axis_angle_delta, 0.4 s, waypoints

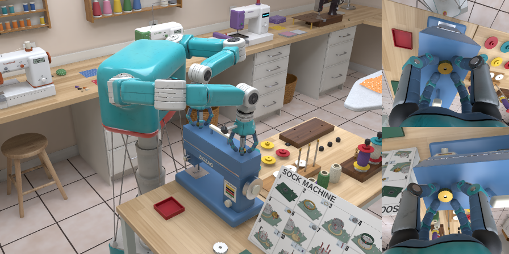R 485 -226 296, 1 0 -100, -11 99 0, 32, tips 0 -23 123, 23 0 123, 0 23 123, -23 0 123. L 279 -88 296, 1 0 -100, -41 91 0, 33, tips 0 23 123, 24 0 123, 0 -24 123, -23 0 123. Base. Camera 702 -1425 1058, -29 83 -49, 95 33 0

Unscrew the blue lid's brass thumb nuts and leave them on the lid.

right position: 0.1 0.0 0.0; rotation: 0.00 0.06 1.00 0.9; gripper: 2.3; thumb: 0.0 0.5 0.0; index: -0.5 0.0 0.0; middle: 0.0 -0.5 0.0; ring: 0.5 0.0 0.0
left position: 0.0 0.0 0.0; rotation: -0.02 0.10 0.99 0.9; gripper: 2.4; thumb: 0.0 -0.5 0.0; index: -0.5 0.0 0.0; middle: 0.0 0.5 0.0; ring: 0.5 0.0 0.0
base: 0.0 0.0 0.0
